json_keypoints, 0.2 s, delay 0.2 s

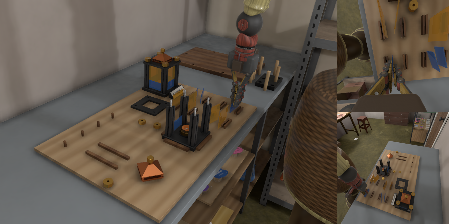R 424 -19 52, 0 -1 -100, 100 8 0, 2. Camera -21 871 546, 56 -66 -50, -74 -67 5
{"arm": {"points": [423.7, -18.2, 171.8, 412.8, -19.7, 51.8, 434.4, -18.0, 51.8]}}

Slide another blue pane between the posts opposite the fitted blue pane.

{"arm": {"points": [422.7, -7.1, 222.3, 412.7, -8.1, 102.3, 432.6, -6.4, 102.3]}}
